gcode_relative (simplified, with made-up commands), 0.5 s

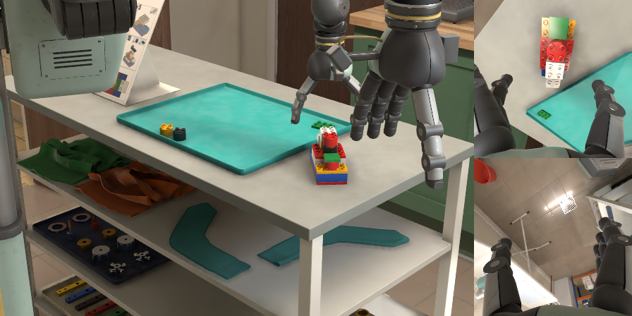R 383 -551 345, 0 0 -100, 0 100 0, 126, tips 0 -75 145, 23 74 147, 0 74 147, -23 74 147. L 589 123 122, 3 -1 -100, -96 26 -3, 124, tips 0 72 145, 23 -102 129, 0 -70 147, -23 -102 129. Base. Camera -42 -1297 702, 26 88 -40, 96 -29 -1

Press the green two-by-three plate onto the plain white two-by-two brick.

T1 G91 G1 X0.1 Y0.4 Z0.1
T2 G91 G1 X20.6 Y52.0 Z-12.9 A-0.2 B-1.7 C12.8 S90.4
T2 M100 (thumb) 0.0 -10.4 -0.9
T2 M100 (middle) 0.0 17.6 -0.2
